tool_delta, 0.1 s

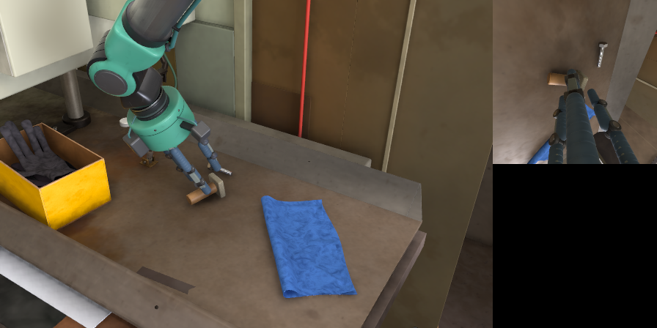R -84 553 824, 37 89 28, -15 -24 96, 47. Camera 610, 0 54 84, 100 0 0

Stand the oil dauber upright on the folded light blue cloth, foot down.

R510494496492484500500
